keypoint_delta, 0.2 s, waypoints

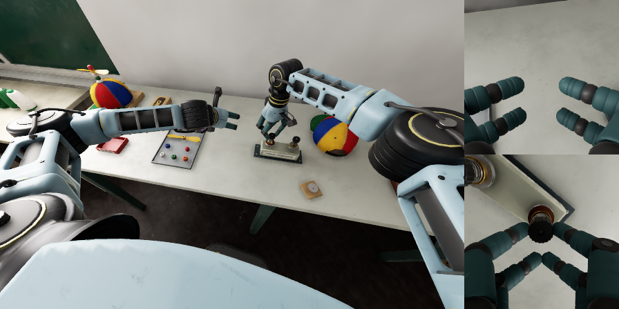R 143 436 416, 0 100 0, -89 0 -46, 21, tips 19 -19 131, 19 18 131, -19 7 127, -19 -7 127. L -28 410 468, 30 65 70, 92 0 -39, 30, tips 19 23 109, 19 -23 109, -19 -23 109, -19 23 109. Base. Head 17 54. Camera 545, 0 81 58, 100 0 0

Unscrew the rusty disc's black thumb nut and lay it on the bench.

R492500490475499507526500496t500507498i500486495m500499500r500501500 L500500500505500498496500501t500500500i500500500m500500500r500500500 B500500500 E500499
